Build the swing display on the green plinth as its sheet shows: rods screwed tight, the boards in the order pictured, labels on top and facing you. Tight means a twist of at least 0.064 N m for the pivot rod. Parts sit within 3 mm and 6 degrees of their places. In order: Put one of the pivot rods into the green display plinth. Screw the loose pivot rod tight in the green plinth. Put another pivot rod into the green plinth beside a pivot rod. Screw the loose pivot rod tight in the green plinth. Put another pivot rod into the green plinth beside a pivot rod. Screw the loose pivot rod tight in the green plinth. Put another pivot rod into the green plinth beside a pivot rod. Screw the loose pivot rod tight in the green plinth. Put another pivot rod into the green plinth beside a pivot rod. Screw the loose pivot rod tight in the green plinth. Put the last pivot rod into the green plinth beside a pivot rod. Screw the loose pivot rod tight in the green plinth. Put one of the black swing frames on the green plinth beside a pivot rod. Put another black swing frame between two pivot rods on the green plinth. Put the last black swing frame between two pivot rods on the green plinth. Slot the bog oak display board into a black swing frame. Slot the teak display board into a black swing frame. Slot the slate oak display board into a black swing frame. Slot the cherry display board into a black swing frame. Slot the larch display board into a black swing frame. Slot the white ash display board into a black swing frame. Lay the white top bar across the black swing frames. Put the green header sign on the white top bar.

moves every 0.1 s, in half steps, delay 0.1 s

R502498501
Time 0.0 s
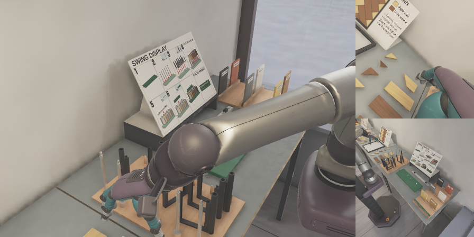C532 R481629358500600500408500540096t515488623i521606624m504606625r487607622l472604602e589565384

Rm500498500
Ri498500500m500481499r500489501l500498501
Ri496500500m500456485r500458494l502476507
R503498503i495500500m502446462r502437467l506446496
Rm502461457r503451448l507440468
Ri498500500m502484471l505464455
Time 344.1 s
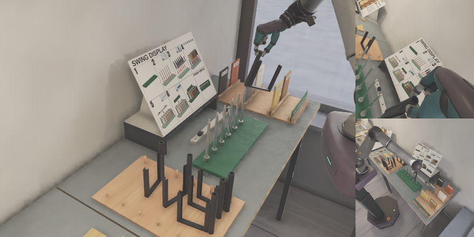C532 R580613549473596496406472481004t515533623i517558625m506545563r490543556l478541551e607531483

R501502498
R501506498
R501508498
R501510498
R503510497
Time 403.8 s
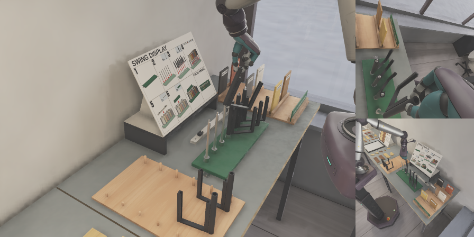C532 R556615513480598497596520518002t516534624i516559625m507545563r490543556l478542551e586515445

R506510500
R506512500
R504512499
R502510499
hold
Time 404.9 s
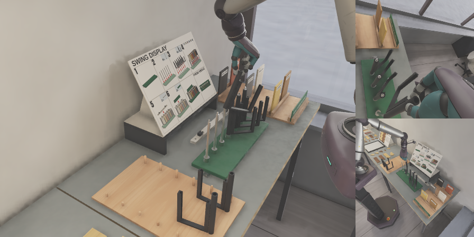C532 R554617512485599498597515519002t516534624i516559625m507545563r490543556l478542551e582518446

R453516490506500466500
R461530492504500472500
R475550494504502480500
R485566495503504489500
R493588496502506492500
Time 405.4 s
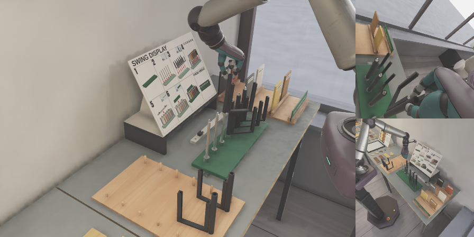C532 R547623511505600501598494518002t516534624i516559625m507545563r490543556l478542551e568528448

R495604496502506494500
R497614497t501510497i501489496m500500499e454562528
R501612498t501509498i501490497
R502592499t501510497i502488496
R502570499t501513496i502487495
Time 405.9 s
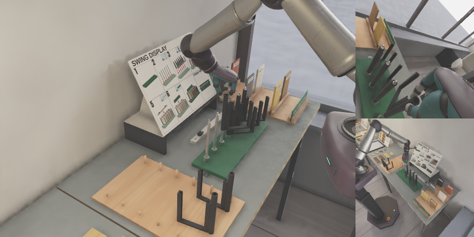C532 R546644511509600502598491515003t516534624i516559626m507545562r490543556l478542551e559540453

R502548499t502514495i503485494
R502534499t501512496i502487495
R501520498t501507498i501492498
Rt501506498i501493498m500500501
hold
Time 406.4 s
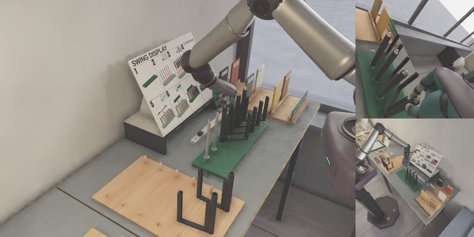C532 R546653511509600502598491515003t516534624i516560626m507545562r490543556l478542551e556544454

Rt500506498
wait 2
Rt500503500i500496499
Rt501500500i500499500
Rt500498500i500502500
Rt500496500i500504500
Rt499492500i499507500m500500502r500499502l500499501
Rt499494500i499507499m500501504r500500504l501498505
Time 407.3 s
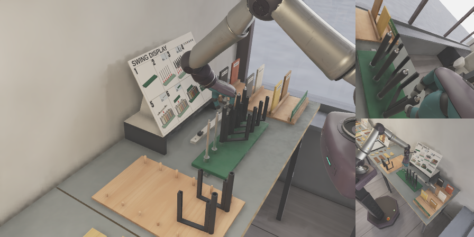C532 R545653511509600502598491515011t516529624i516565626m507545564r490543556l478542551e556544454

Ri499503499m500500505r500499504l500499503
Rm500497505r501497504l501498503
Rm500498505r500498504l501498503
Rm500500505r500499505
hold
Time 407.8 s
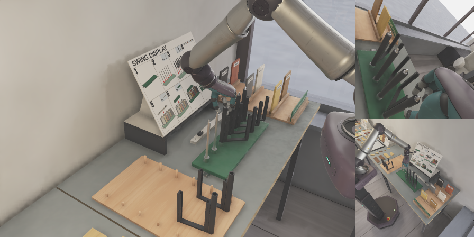C532 R545653511509600502598491515015t515526624i515568625m507543572r490540564l479538557e556544454

Rm499500502l500500502
Rr500500501
Rm500500501
R502496499l500501501
R502486499
R502470499
R501442490
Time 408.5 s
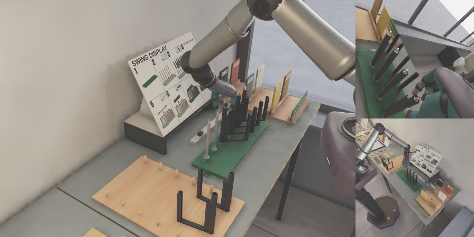C532 R545652511509600502598491515015t515526624i515568625m507543574r490540566l478539560e557543453

R498420472
R491416439
R486428406500498500500t499499500i500501500e532440443
R485448391500476500500
R485466391500450500500t500499500
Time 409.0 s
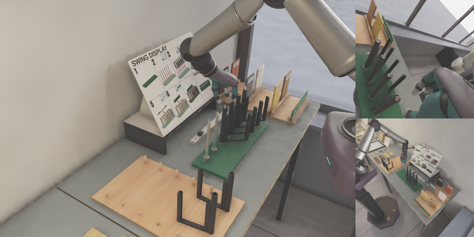C532 R544638501508600502598491516016t515525624i515569625m507543574r490540566l478539560e563532444

R486478400499424496500
R486484406498410493500
R483484409500402492500
R482486407500398492500e555452435
R482488401502398492500e559456441
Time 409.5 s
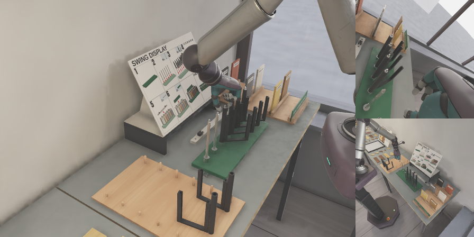C532 R540634481509599507575489565017t515525624i515569625m507544574r490540566l478539560e572521428

R481492394504398493500e562460447
R483496382504398495500e562464447
R482500371501398498500
R486504373498400501500
R487506381495400503500
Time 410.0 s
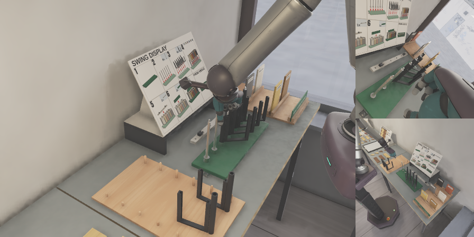C532 R535633458506599514512485598017t515525624i515569625m507544574r490540566l478539560e584513417

R492510395491400502500
R495512407489398501500
R496512415487398500500
R494512421487398500500
R494512423490400499500
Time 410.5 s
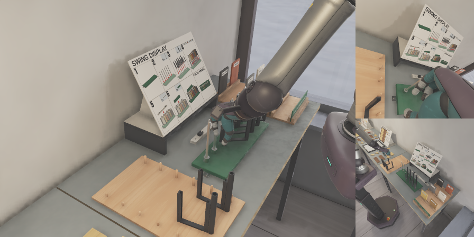C532 R532635437496600509444490582017t515525624i515569625m507544574r490540566l478539560e596509416

R494514423492404498500e515494521
R492520408497428497500e489502516
R488526392496456499500
R483540389498482499500
R485552397
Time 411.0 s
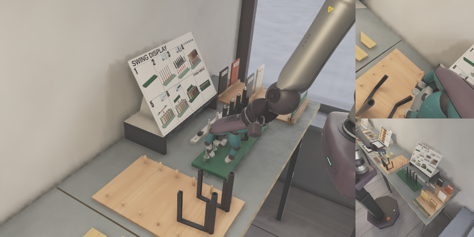C532 R530639418495600503409494542017t515525624i515569625m507544574r490540566l478539560e593510416

R490556430
R496548463
R499530489
hold
hold
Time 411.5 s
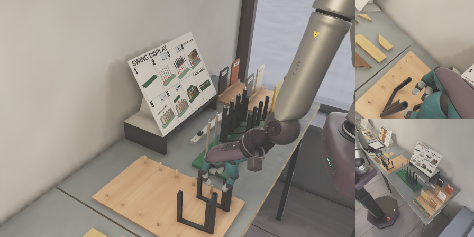C532 R528649406495600502409494541017t515525624i515569625m507544574r490540566l478539560e581516412

hold
R502500501
hold
R503504503
R502514507
R501530511
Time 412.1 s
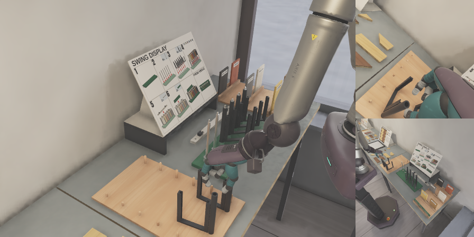C532 R528650406495600502409494541017t515525624i515569625m507544574r490540566l478539560e580516411

R499546510
R498552508
R501546504
R501532502
R503518503
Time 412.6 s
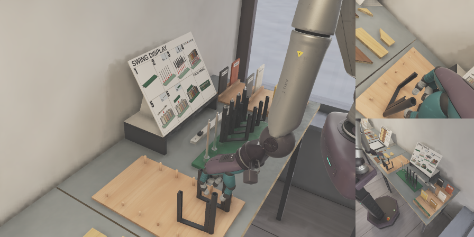C532 R527659407495600502409495541017t515525624i515569625m507544574r490540566l478539560e570523411

hold
hold
Rt500505500i500496500
hold
Ri500496500
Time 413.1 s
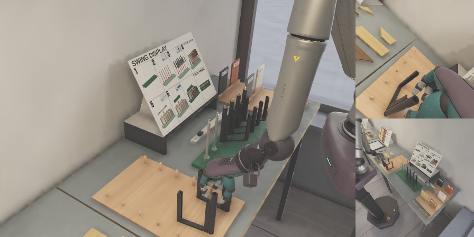C532 R527660408495600502409494541012t515528624i515567625m507544574r490540566l478539560e569524411

Rt500504500i500496500
Ri500496500
Rt500503500i501496500
Rt500504500i501496500
Rt499500500i500499500
Rt500505498i500495498m500500499r500500499l501500499
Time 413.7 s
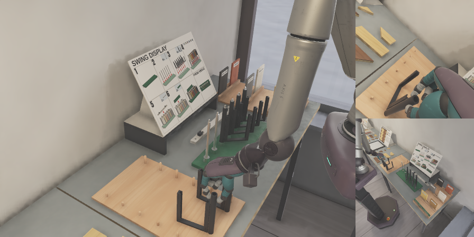C532 R527660407495600502409494541005t515532625i516562626m507544574r490540566l478539560e569524411

Rt501512496i501488496m500500497r500500497l501500497
Rt502517494i503484494
Rm500500497r500500497l501500497
Rm500500497r500500497
Rm500500497l501501498
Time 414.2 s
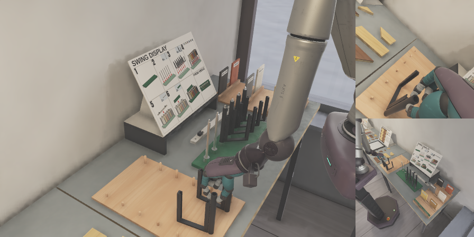C532 R527660407495600502409494541003t515534624i516560625m507544570r490540562l479539556e569524411

Rm500500497r500500497l500500498
hold
Rm500500497r500501497l500500498
hold
Rt502515495m500500497r500501498l500501498
hold
R503498503
R503498505m500501498r499501499l500501499
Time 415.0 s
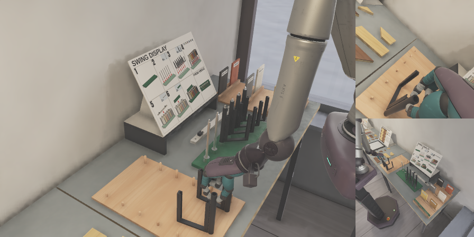C532 R527660407495600502409494541003t516534624i516560625m507544564r490541557l479540552e569524411

hold
hold
Rr500502499l500501500
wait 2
R504484501e517488493
R504466501
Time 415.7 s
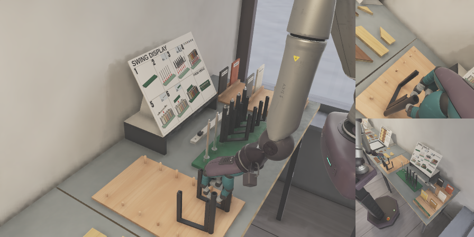C532 R527660408495600502409494541004t516534624i516560625m507545562r490543556l478542551e569524411

R503434503
R503404505501500502500
R506380516
R508368529
R514368550
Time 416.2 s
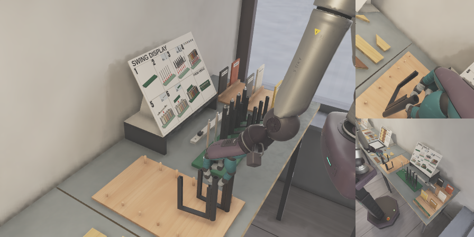C532 R528641410494600503409493541004t516534624i516560625m507545562r490543556l478542551e590511414

R515374567
R517392582501506498500
R517410589499514498500
R511436574499526498500
R504458557497538495500
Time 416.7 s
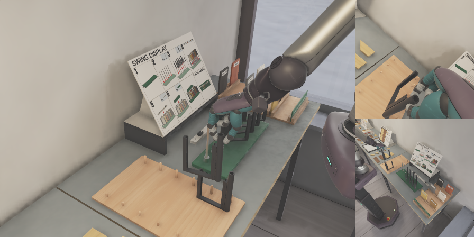C532 R531620425495600502412494548004t516534624i516560625m507545562r490543556l478542551e618504422

R496474543497544495500
R490482539498548493500
R486484542498550493500
R481484542498550493500t503515495
R477482543495550494500
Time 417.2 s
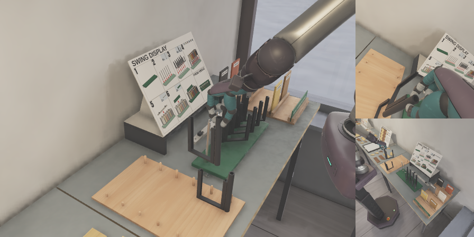C532 R529615433499600501432499574004t516534624i516560625m507545562r490543556l478542551e615505422

R476484545495550494500
R476484547495550496500
R475484549495550496500
R477486549495550496500
R479486550495550496500
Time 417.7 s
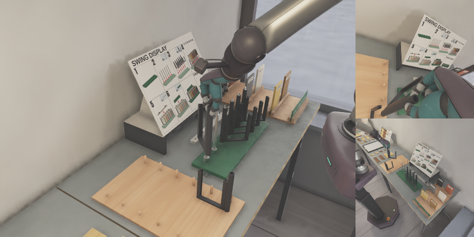C532 R524612443502600497462504593003t518534624i516560625m507545562r490543556l478542551e606506421

R483486551495550496500
R486486552494548498500
R491486552494548498500t499514495
R497488553494550500500
R504488556494550500500
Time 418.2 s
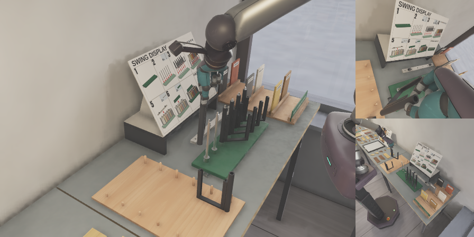C532 R521610453502600492497508600003t518534624i516560625m507545562r490543556l478542551e597508422

R509488559494550500500
R516486557496550501500
R522488552496550501500
R528490546496550501500
R533490543495550503500
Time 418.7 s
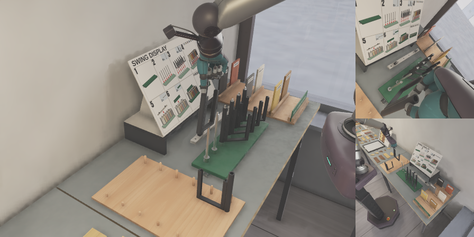C532 R523608463498599488532512594003t518534624i516560625m507545562r490543556l478542551e593509424

R536490540497550503500
R540490539499550504500
R544492536499550504500
R546492535499550504500
R547492533499550504500
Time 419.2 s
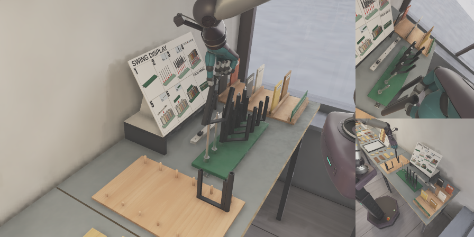C532 R531606471491599488562515577003t518534624i516560625m507545562r490543556l478542551e593509425

R547492533497550503500
R545494532499550504500
R543494532499550502500
R539494530499550502500t498514496
R535494529499550504500
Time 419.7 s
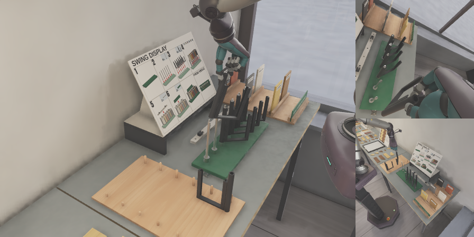C532 R539605477485599492585517550003t517534624i516560625m507545562r490543556l478542551e594509427

R529496528499550504500
R526496533499548504500
R525496556499538504500
R525500585499528502500
R526514602499516502500
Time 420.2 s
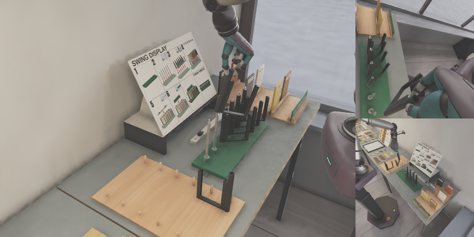C532 R544604487481598497596520522003t516534624i516560625m507545562r490543556l478542551e591511430

R524530601
R518540572t501514495
R511540539
R506528514
hold
